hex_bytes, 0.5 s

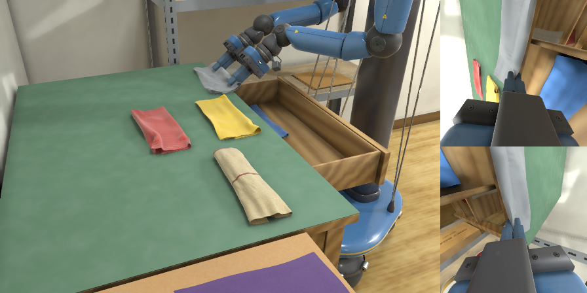R -17 498 1410, -74 62 -27, -58 -79 -21, 6. L 34 497 1270, -74 62 -27, 58 79 21, 4. Base. Camera 1312, -1 50 86, 100 2 0

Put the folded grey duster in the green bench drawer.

7FD9936BA8E37FB7F7F1780A67E6C273E7F87E8F09800800800
